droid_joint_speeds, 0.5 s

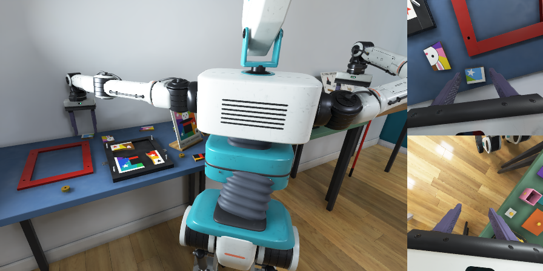R joints 124 64 -107 91 -75 103 -128, 450 -400 1029, 0 0 -100, 43 90 0, 74. L joints 97 86 -106 29 -83 86 156, 228 815 861, -1 0 -100, -56 83 1, 77. Torso joints 313. Base. Camera -632 0 1323, 89 20 -42, 24 -97 3

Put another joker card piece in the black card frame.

[0.00, 0.00, 0.00, 0.00, 0.00, 0.00, 0.00, 0.42, -0.12, -0.02, -0.04, -0.03, 0.14, -0.07, -0.01, 0.49, 0.000, 0.000, 0.000, 0.000]
